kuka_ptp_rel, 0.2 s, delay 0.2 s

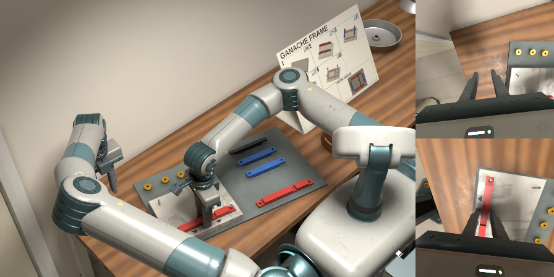R joints 87 10 -97 104 -95 84 -161, 508 55 46, 1 0 -100, 97 -25 1, 32. L joints 110 29 -124 77 -66 72 34, 717 240 136, 0 0 -100, -10 -100 0, 38. Torso joints 657. Base. Camera -298 698 1413, 54 -45 -71, -67 -75 -3

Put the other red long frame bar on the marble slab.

R: PTP_REL {A1 0.71, A2 0.05, A3 0.55, A4 0.20, A5 0.83, A6 0.49, A7 0.03}
R: GRIP(31.5)
